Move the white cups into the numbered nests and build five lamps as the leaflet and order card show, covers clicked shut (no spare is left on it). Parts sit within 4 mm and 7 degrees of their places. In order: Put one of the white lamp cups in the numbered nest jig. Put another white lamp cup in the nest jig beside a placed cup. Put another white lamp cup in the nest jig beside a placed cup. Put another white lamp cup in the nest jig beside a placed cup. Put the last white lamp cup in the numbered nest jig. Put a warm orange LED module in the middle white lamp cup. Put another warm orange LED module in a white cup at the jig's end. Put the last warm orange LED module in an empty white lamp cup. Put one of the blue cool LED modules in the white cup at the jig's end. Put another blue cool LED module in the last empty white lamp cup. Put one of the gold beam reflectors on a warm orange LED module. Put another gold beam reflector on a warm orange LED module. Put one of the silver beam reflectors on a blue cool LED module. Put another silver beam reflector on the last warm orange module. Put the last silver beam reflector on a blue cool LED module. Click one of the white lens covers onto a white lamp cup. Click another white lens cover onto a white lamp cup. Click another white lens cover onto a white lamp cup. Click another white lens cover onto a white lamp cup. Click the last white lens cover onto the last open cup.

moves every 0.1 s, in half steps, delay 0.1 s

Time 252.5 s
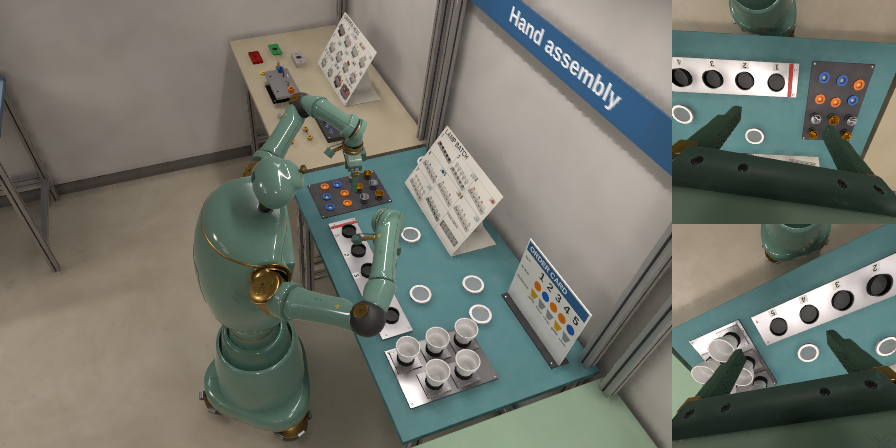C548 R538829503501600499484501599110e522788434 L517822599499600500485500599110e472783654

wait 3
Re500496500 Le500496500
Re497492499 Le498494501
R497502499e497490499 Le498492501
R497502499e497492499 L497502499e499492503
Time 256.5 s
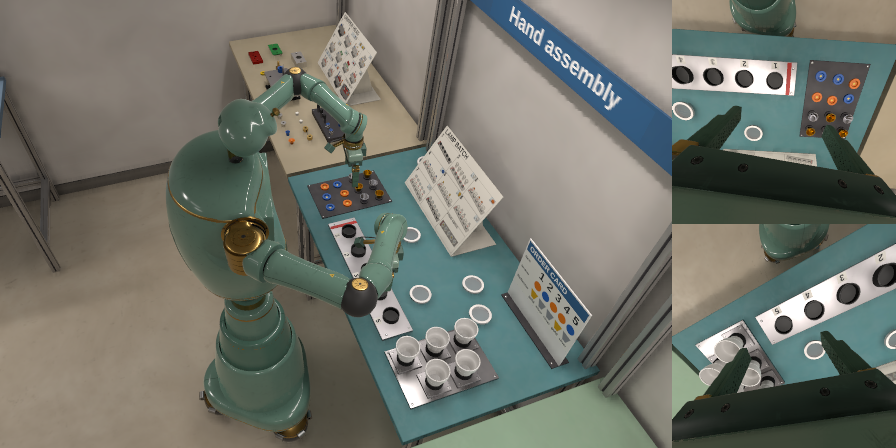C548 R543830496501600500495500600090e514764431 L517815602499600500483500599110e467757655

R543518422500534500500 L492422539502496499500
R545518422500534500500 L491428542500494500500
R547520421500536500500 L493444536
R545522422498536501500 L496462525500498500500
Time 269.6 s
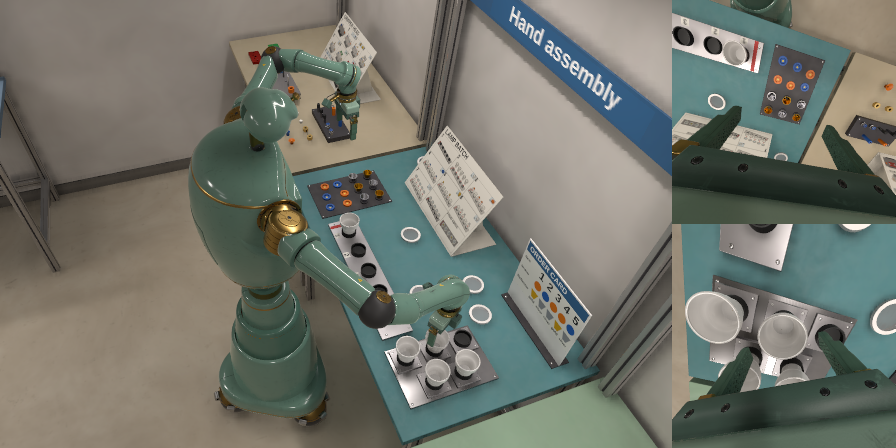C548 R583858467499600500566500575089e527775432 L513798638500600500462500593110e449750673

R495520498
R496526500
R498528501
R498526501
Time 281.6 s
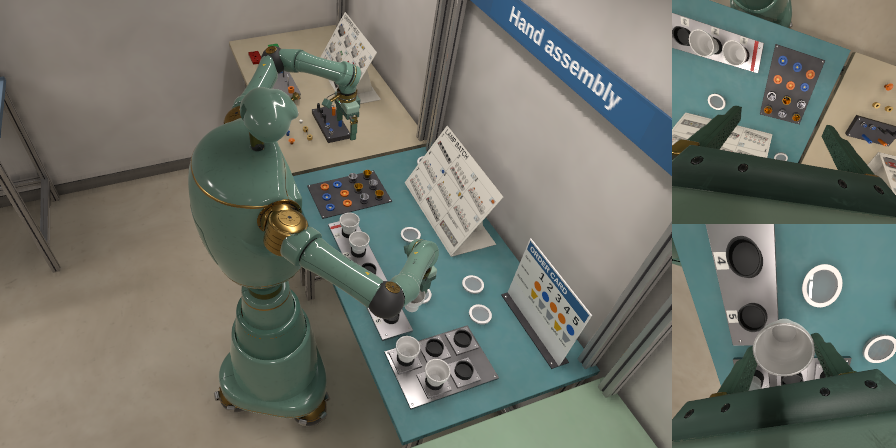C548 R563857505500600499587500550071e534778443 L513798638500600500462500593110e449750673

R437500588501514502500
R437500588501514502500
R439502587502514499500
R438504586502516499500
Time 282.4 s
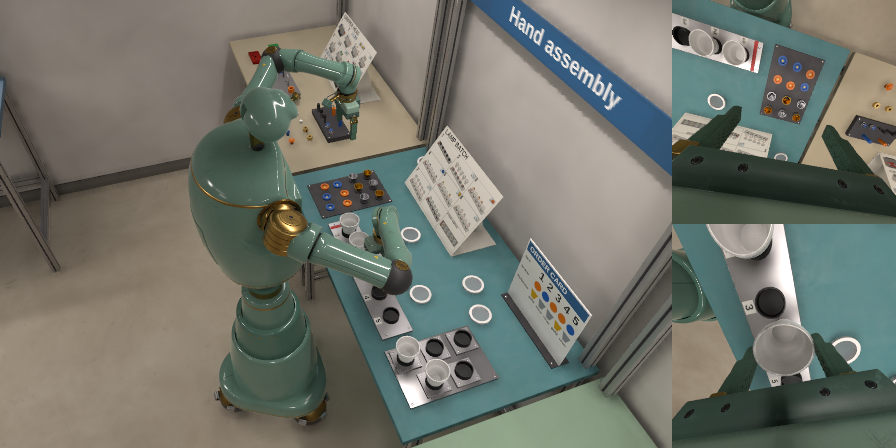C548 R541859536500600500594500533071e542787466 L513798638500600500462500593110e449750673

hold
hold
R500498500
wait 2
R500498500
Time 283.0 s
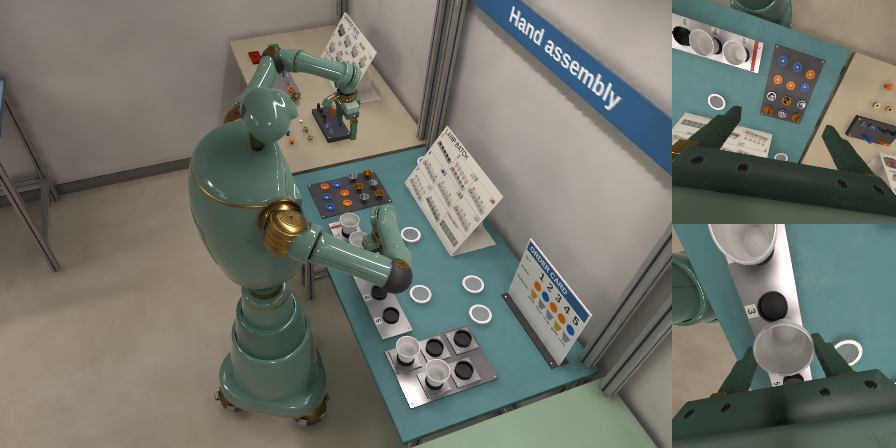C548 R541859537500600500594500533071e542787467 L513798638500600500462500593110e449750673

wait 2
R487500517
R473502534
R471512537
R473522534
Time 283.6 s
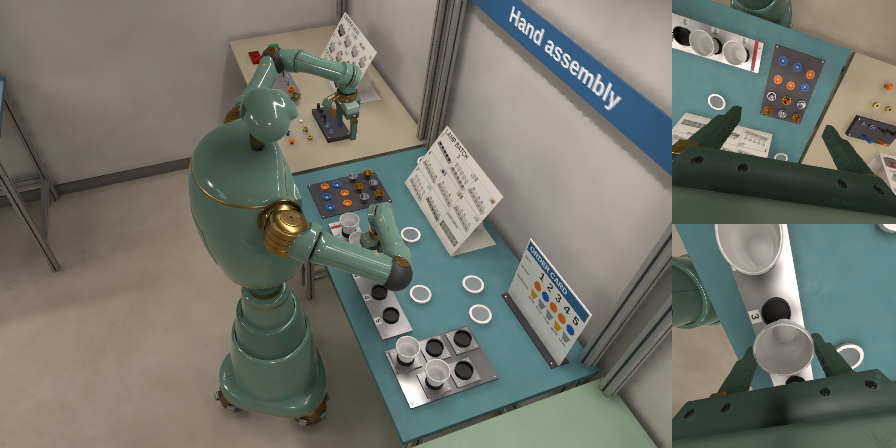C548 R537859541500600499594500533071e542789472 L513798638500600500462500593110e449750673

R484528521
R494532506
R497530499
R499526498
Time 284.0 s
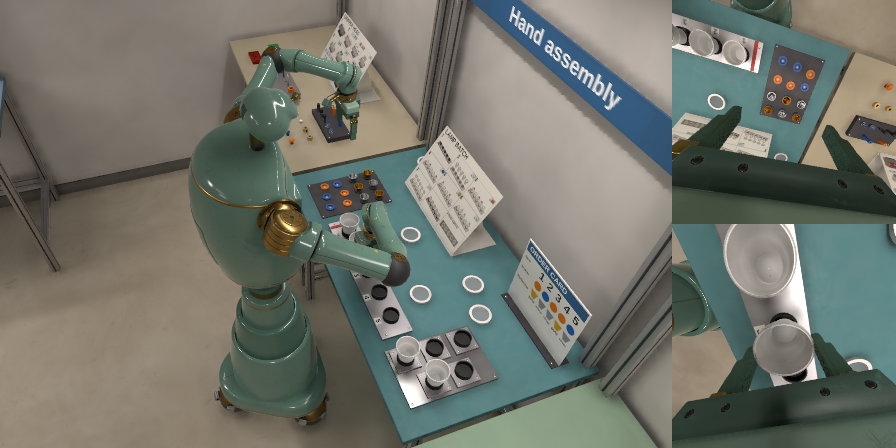C548 R534866545500600499594500533071e541793476 L513798638500600500462500593110e449750673

R500516500
hold
hold
hold
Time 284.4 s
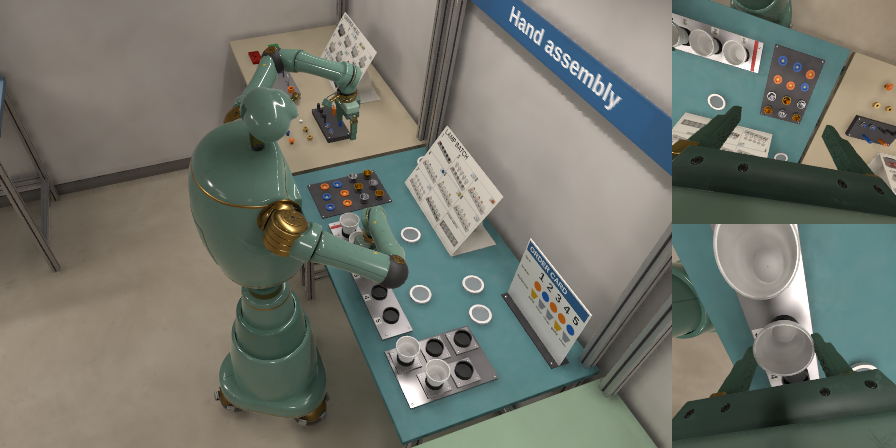C548 R534869545500600500594500533071e541795476 L513798638500600500462500593110e449750673

R500498500500502500514
R500498500500502500513
hold
hold
R499488498
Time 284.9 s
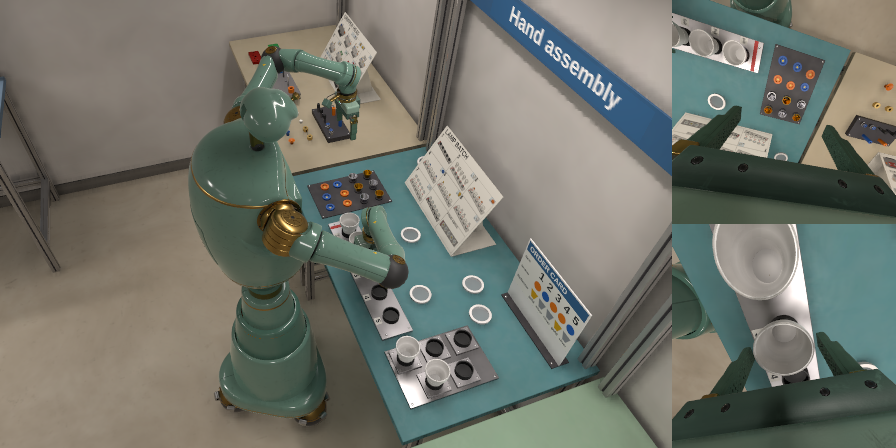C548 R535869545500600500595500532084e541795476 L513798638500600500462500593110e449750673

R499466498
R506454478500496500500
R518460439500488500500
R527472406500482500505
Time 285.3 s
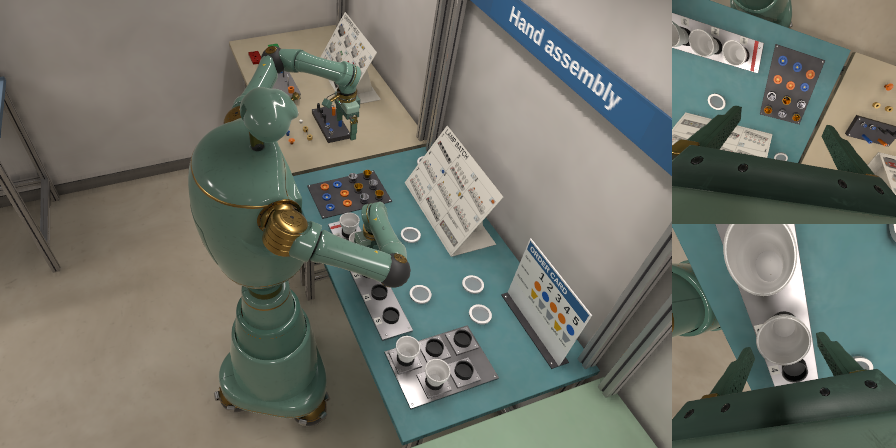C548 R535862542500600500594500535084e542789469 L512798638500600500462500593110e449750673

R531484393500482500500
R530490391500482500500
R529494394500482500500
R529494394498482501500
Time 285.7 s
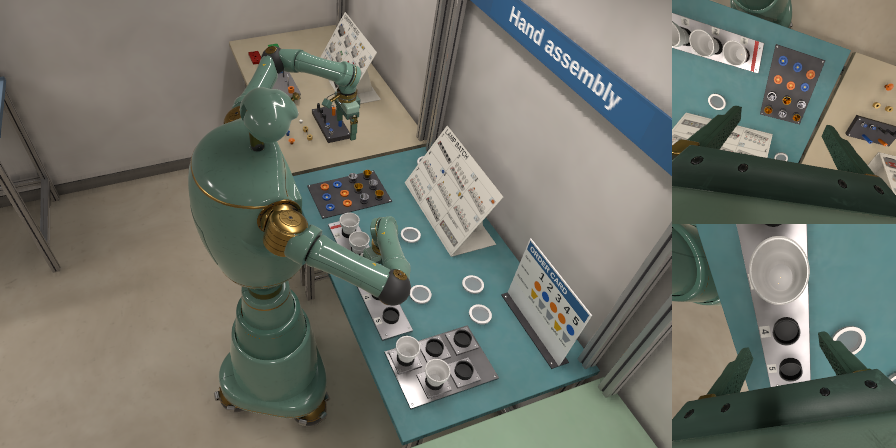C548 R542858519501600501588499547089e536781447 L513798638500600500462500593110e449750673

R530494391498480501500
R530494391500480500500
R531496393500482500500
R530498391497482499500
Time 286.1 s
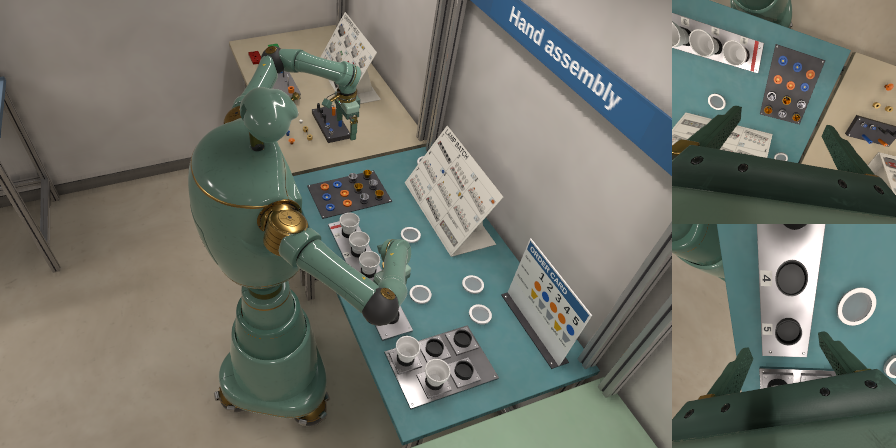C548 R549857495500600501580500560089e524775430 L513798638500600500462500593110e449750673

R530498391497482499500
R531498393500482500500
R531500393500482500500
R527502406497484499500
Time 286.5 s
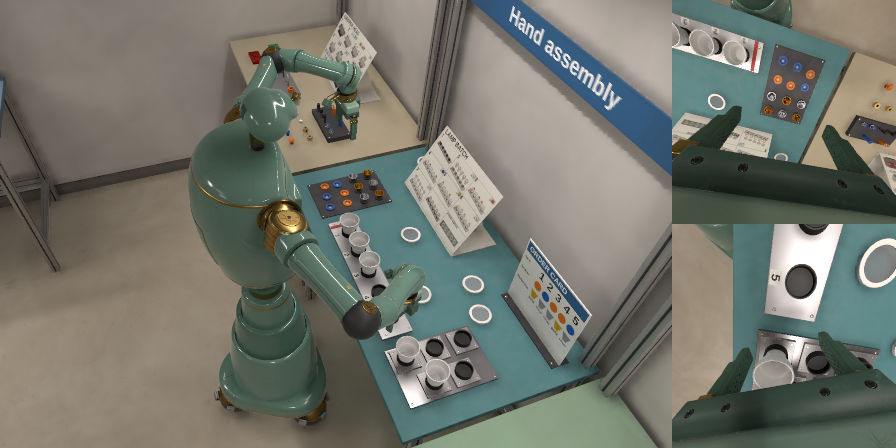C548 R555857472500600501571499570089e513771420 L512798638500600500462500593110e449750673

R520506429497488499500
R511504459499492498500
hold
R501500497
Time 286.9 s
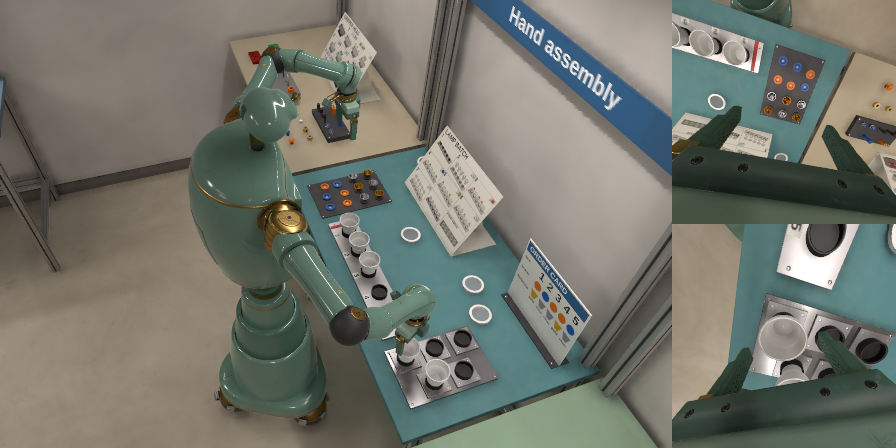C548 R559858459500600500565499576089e509770417 L513798638500600500462500593110e449750673

hold
hold
hold
R498510501
R497522502
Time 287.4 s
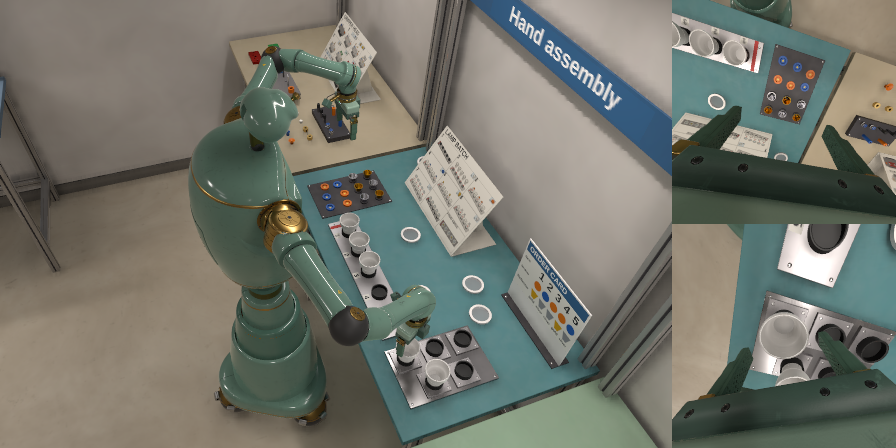C548 R559858459501600500565500576089e510770418 L513798638500600500462500593110e449750673

R497528502
R498528501
R499526498
R500522500
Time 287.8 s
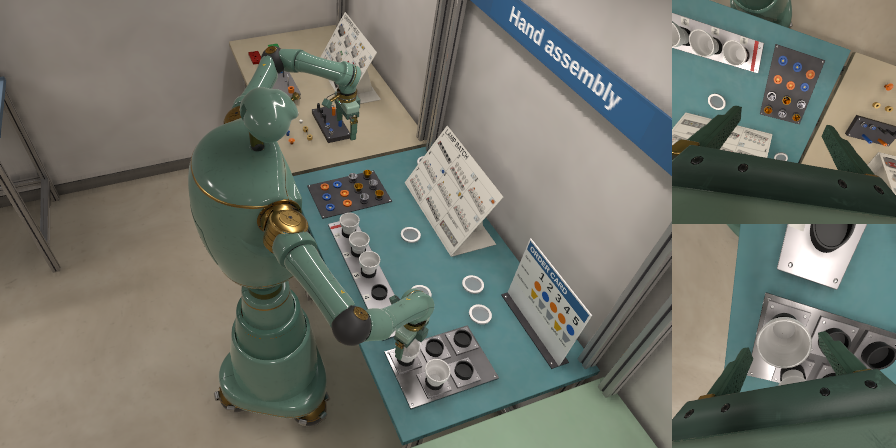C548 R559864459500600500565500576089e512772419 L513798638500600500462500593110e449750673

hold
R498502501
R498498501500500500500
hold
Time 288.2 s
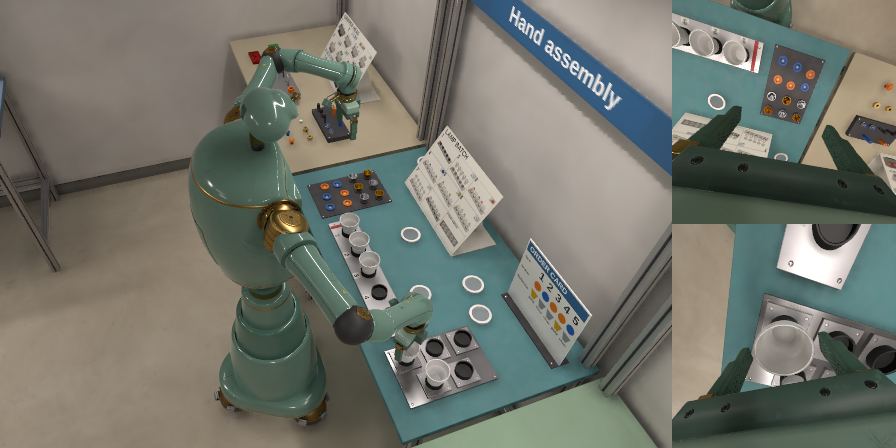C548 R559867459500600500565500576089e512773420 L513798638500600500462500593110e449750673

R500500500500500500477
hold
hold
hold
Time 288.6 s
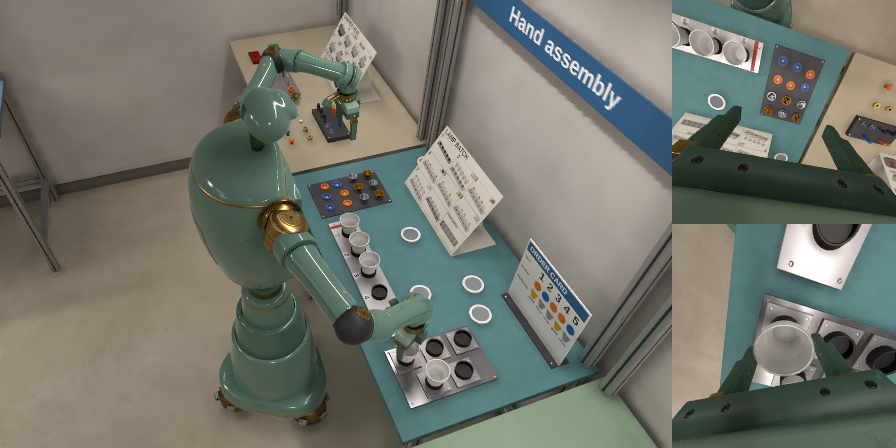C548 R559867459500600500565500576072e512773420 L513798638500600500462500593110e449750673

R499496498
R499480498500500500494
R500464504
R493462529
R486468556
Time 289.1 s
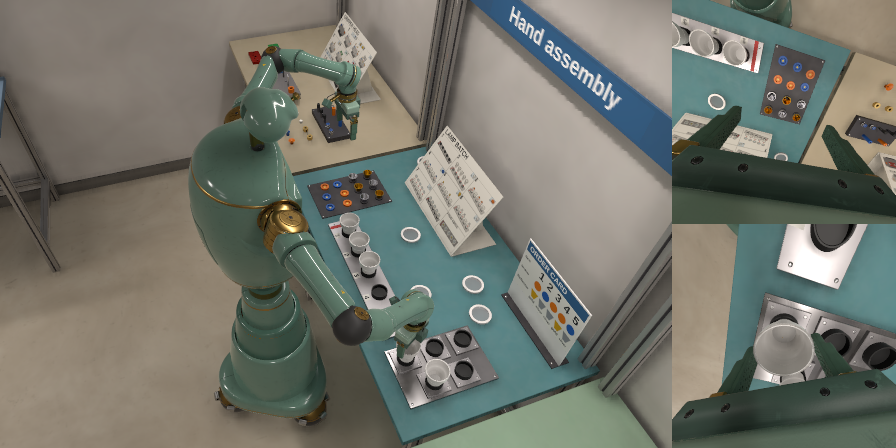C548 R559862460500600500565500576072e511771419 L513798638500600500462500593110e449750673

R481476580
R476486592501500502500
R474494595e545508534
R474496595e550510543
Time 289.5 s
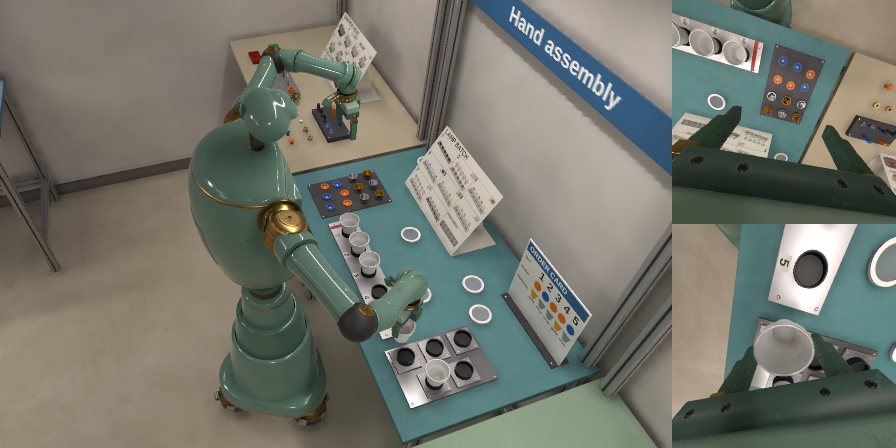C548 R554858477500600500565500576072e519773424 L513798638500600500462500593110e449750673

R475496597e551514549
R475498597e552514555
R474502595e551518561
R478504586
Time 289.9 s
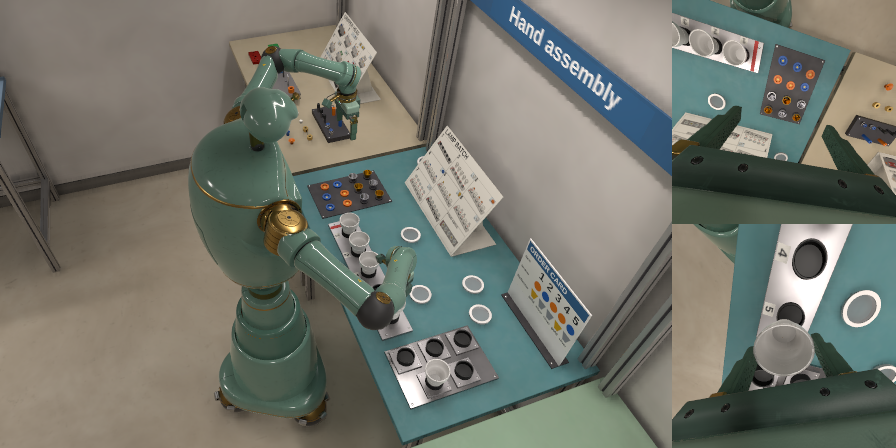C548 R549857499500600500565500576072e530776436 L512798638500600500462500593110e449750673

R480506566
R487506546
R494504522
hold
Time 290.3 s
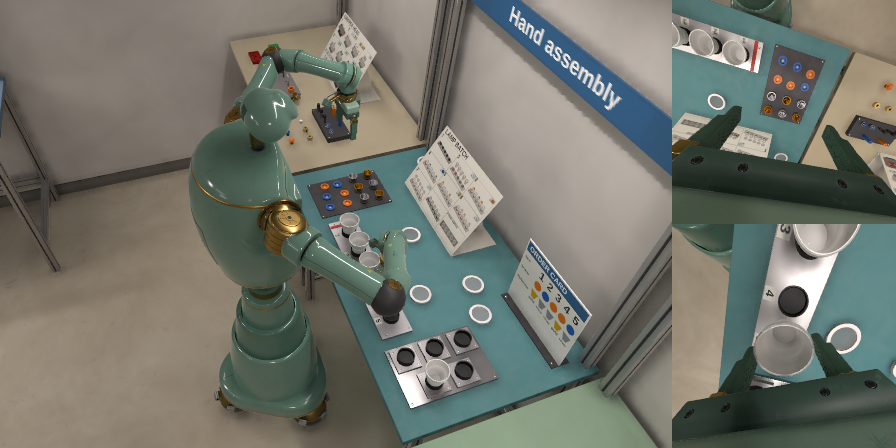C548 R545859512500600500565500576072e535779445 L513798638500600500462500593110e449750673

hold
hold
R493500520
R486502540
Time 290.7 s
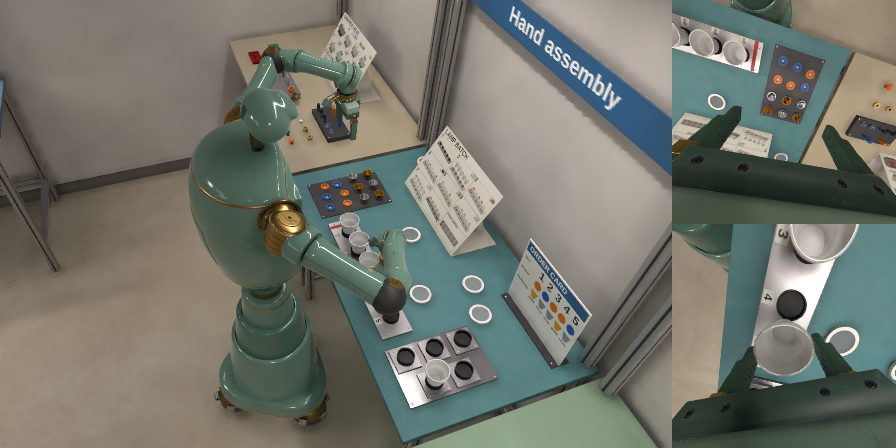C548 R545859512500600500565500576072e536780446 L513798638500600500462500593110e449750673

R485510547
R487518542
R490526524
R497532506
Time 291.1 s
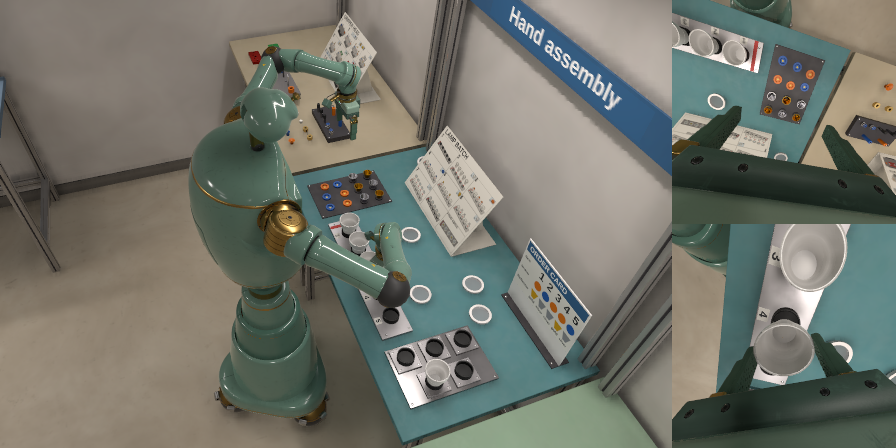C548 R542862521500600499565500576072e539784454 L513798638500600500462500593110e449750673

R498532501503500501500
R499528498
R499514498
hold
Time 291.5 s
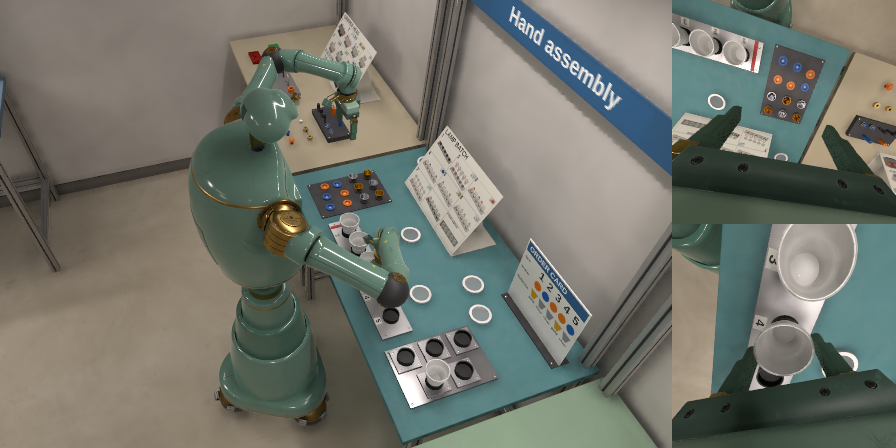C548 R542868522500600500565500576072e538787454 L513798638500600500462500593110e449750673

hold
R500500500500500500514
R500500500500500500513
hold
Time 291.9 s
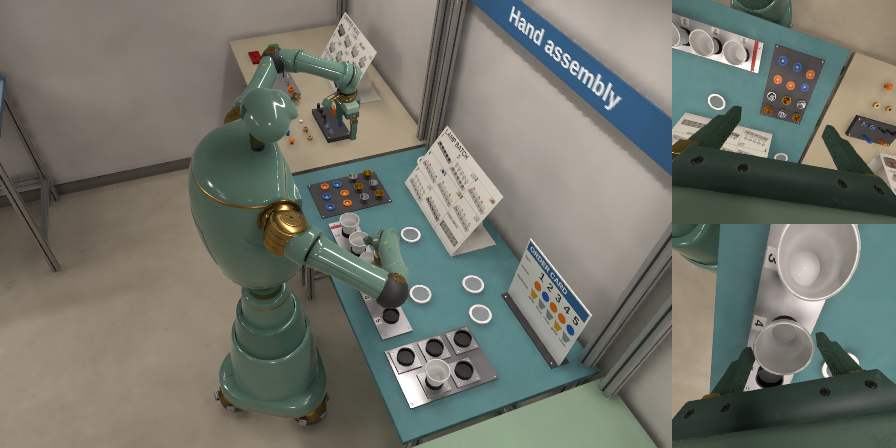C548 R542868522500600501565500576085e538787455 L513798638500600500462500593110e449750673

hold
R499496498
R500480500
R502462495
R514458469
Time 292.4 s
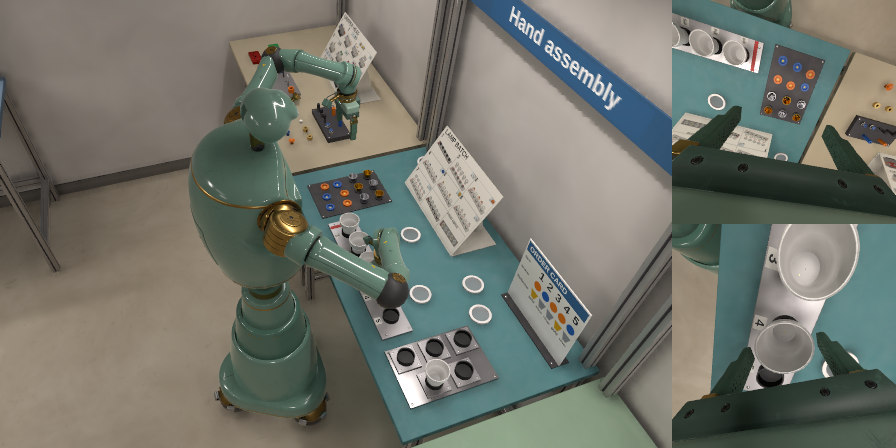C548 R542866521500600501565500576085e538784453 L513798638500600500462500593110e449750673

R528464440
R535476420
R538488409498500501505
R540492408
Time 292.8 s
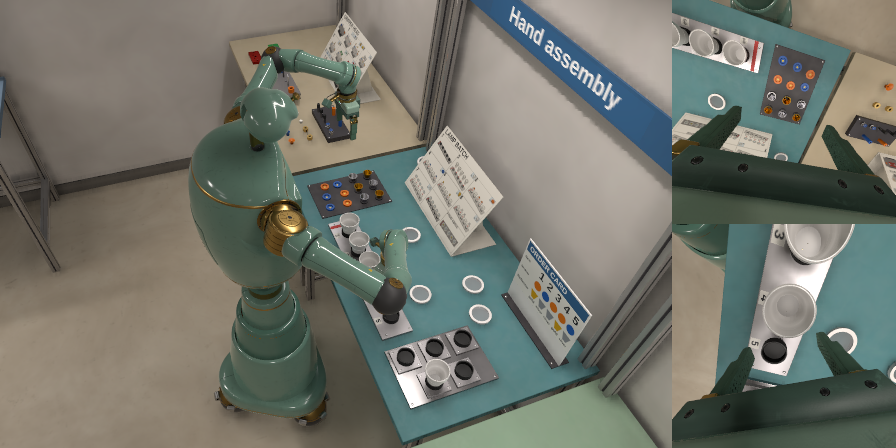C548 R548859508500600501565500576085e532778440 L513798638500600500462500593110e449750673

R542494407
R542494407499500498500
R542494407
R541496406
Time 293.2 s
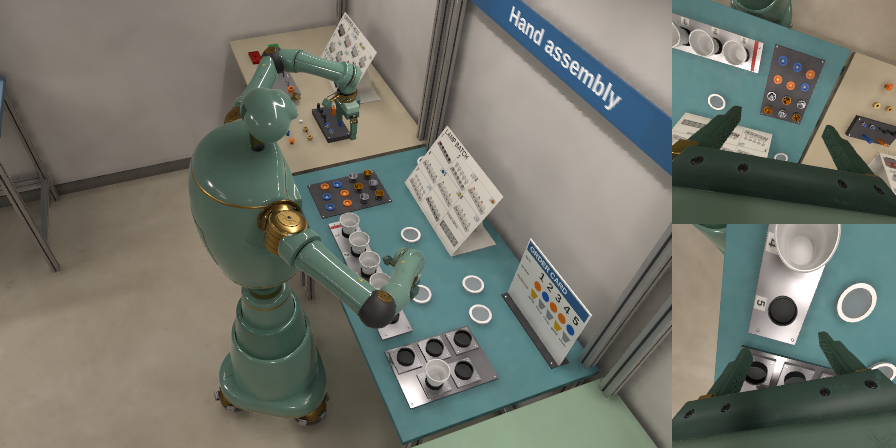C548 R558858487500600500565500576090e523774429 L513798638500600500462500593110e449750673

R540496408
R540496408
R541498406
R540500408
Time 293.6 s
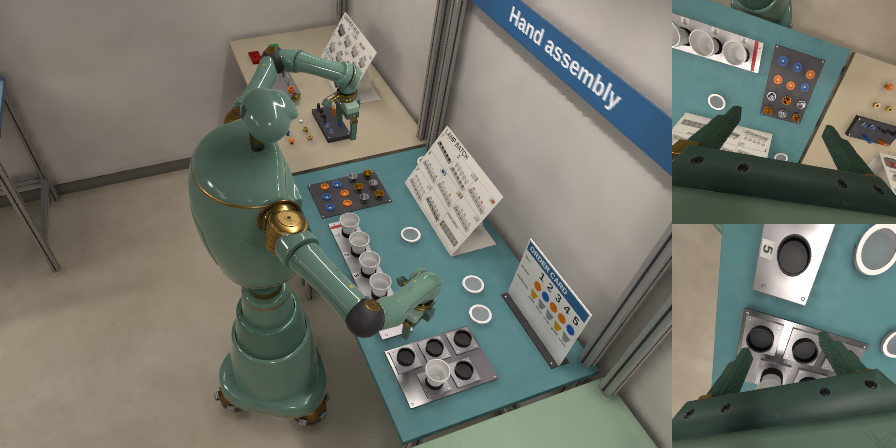C548 R567857467500600501565500576090e517772423 L513798638500600500462500593110e449750673

R540500408497500499500
R538500409
R537502415
R530504432
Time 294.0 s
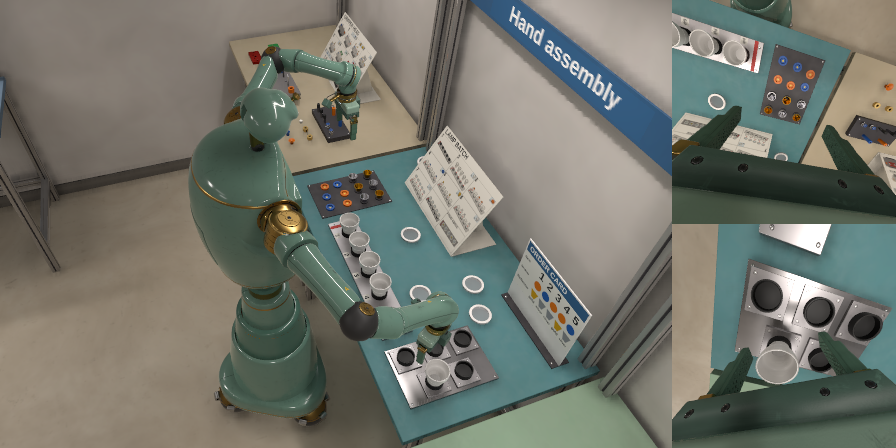C548 R575857448499600500565500576090e515772422 L513798638500600500462500593110e449750673

R519506457
R509504479
hold
hold
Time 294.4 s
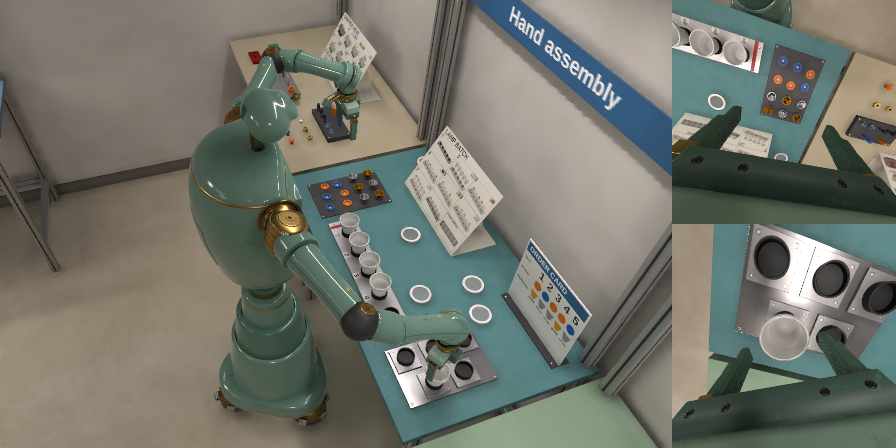C548 R579858439500600500565500576090e516772422 L513798638500600500462500593110e449750673

hold
R498516501
R498532501
R498538501
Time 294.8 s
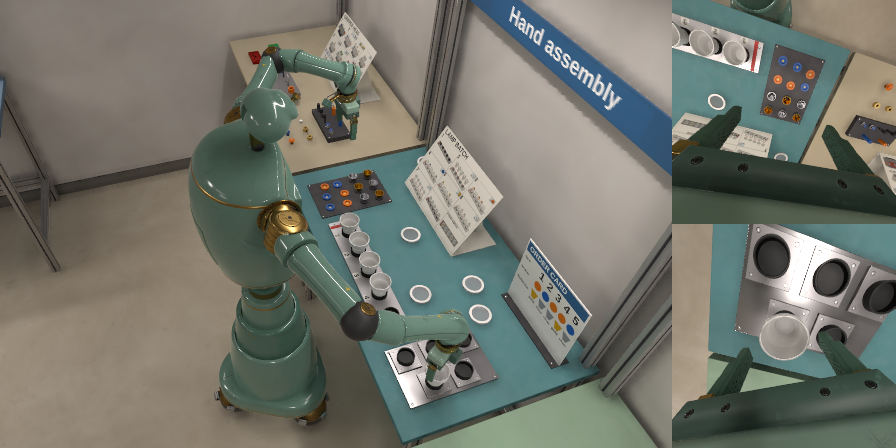C548 R579861440500600500565500576090e517774423 L512798638500600500462500593110e449750673

R498534501
R499520498
hold
hold
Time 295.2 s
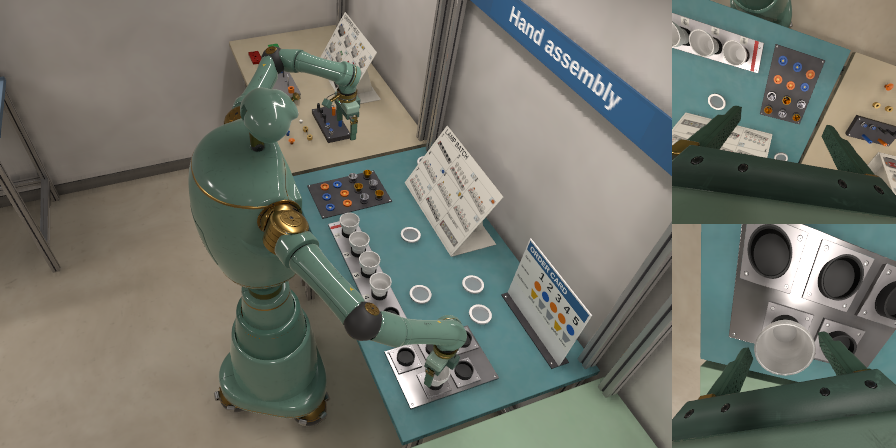C548 R579867439500600500565500576090e518776424 L513798638500600500462500593110e449750673

hold
R500498500500500500477
hold
R498500501
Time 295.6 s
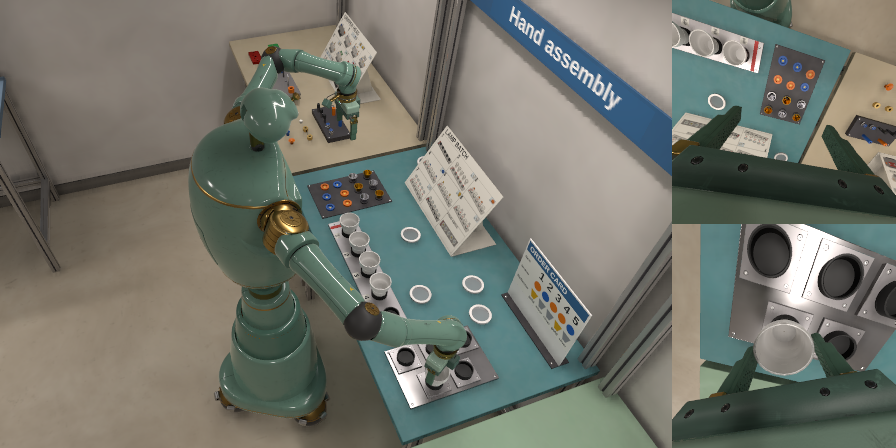C548 R579867439500600500565500576072e518776424 L513798638500600500462500593110e449750673

hold
R500490500500500500494
R500472500
R493462516500506500500
R481462539500514500500
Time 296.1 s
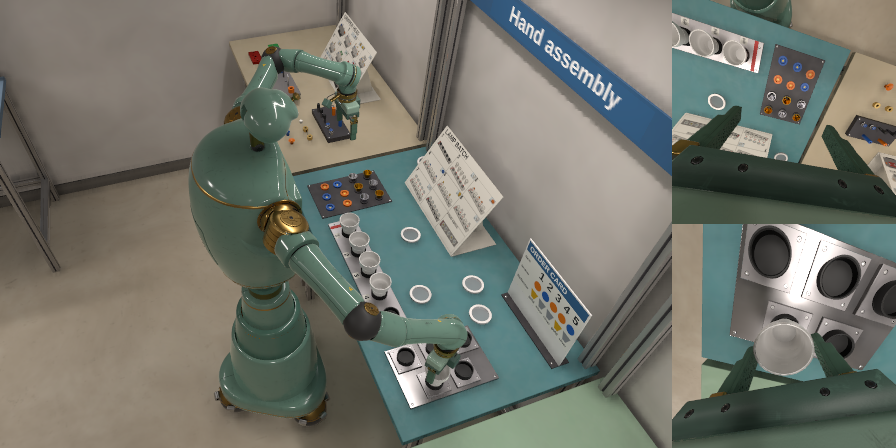C548 R579863440500600500566500576071e517774423 L513798638500600500462500593110e449750673

R469470563500518500500e493482492
R461482582500524500500
R459490590501526502500
R456496592501526502500
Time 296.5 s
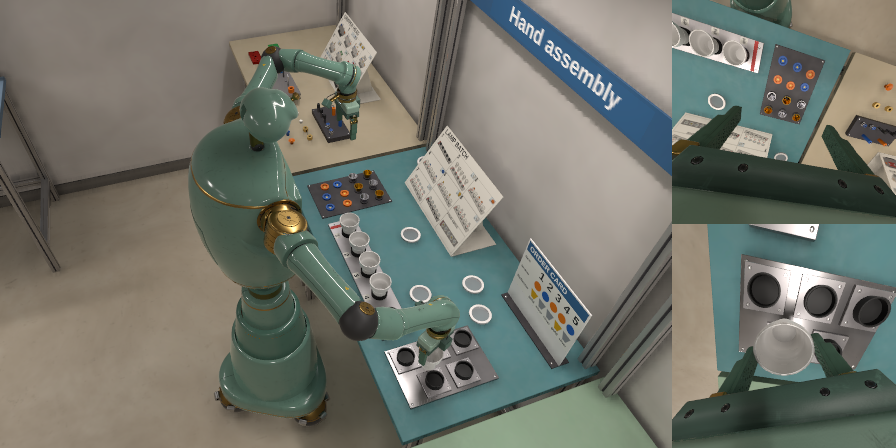C548 R572858455500600499577500564072e516771422 L512798638500600500462500593110e449750673

R457496591502526499500
R456498589502528499500
R455502590501528502500
R457504586501526502500
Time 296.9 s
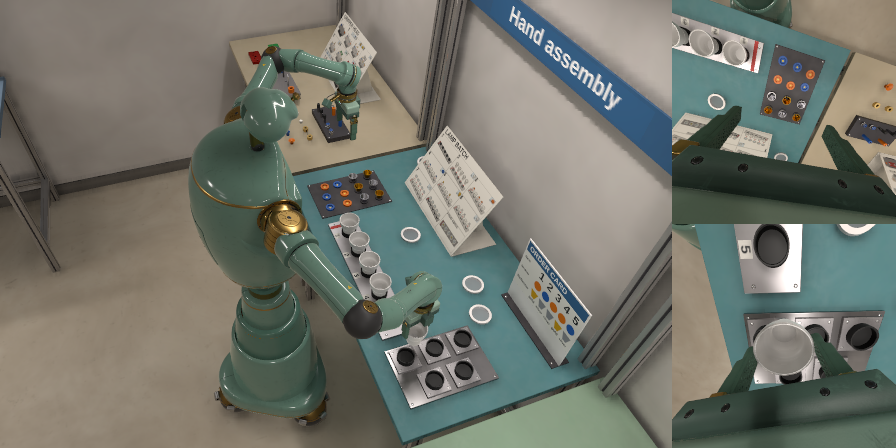C548 R562857474500600499588500547072e520773425 L512798638500600500462500593110e449750673

R465506575501522502500
R474506556502516499500
R484504532502510499500
hold
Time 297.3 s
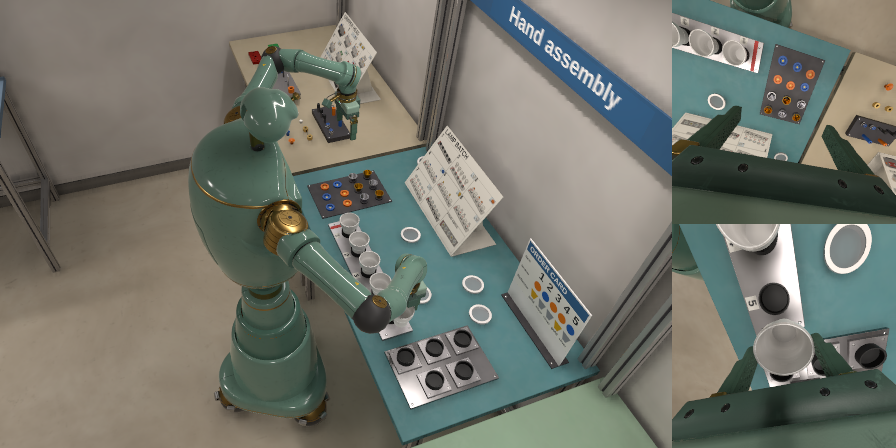C548 R556858488500600500594500534071e524776430 L513798638500600500462500593110e449750673

hold
hold
hold
R489500518
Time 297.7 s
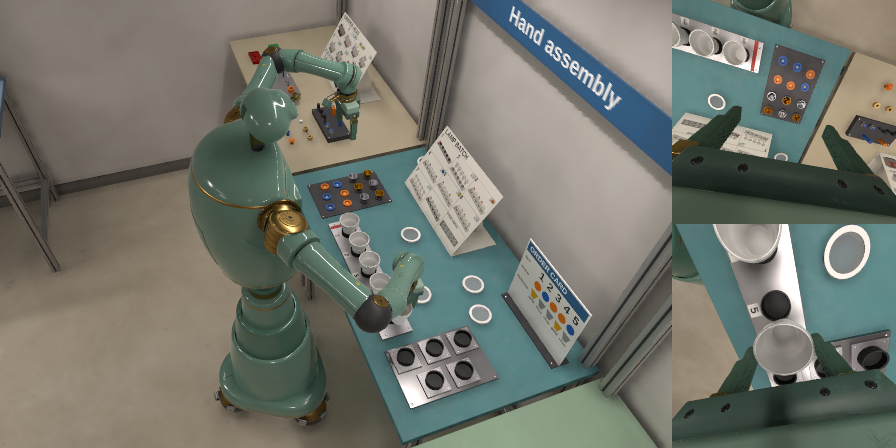C548 R555859489500600500594500533071e524776430 L513798638500600500462500593110e449750673

R480502537
R478510542e522508527
R481520539
R488528523
